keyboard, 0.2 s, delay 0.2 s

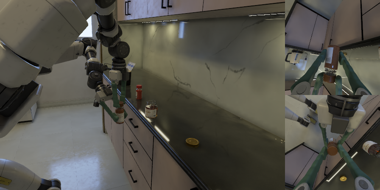R -102 333 892, 0 100 0, 42 0 91, 37. L -99 404 890, 60 58 -56, 69 -1 73, 40. Camera 477, 1 31 95, 100 -3 0

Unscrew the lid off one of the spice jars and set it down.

R> r5 q15 x9 L> x9
